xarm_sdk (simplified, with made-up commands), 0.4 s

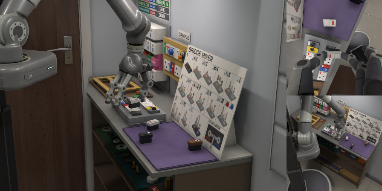R 437 235 109, -3 -3 -100, -57 -82 4, 39, tips 0 -32 176, 30 95 176, 0 30 178, -30 95 176. Base. Camera 1068 -1284 633, -35 89 -30, 93 36 0
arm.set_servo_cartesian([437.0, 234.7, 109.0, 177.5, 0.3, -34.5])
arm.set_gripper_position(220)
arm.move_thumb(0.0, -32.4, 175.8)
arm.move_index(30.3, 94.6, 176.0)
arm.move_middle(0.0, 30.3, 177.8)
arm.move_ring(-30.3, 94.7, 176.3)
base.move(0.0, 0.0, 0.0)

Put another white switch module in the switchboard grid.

arm.set_servo_cartesian([442.0, 244.6, 89.7, 177.8, 0.0, -48.8])
arm.set_gripper_position(137)
arm.move_thumb(0.0, -20.5, 172.7)
arm.move_index(30.3, 94.1, 175.8)
arm.move_middle(0.0, 12.3, 172.8)
arm.move_ring(-30.3, 94.1, 175.9)
base.move(-0.1, 0.0, 0.0)
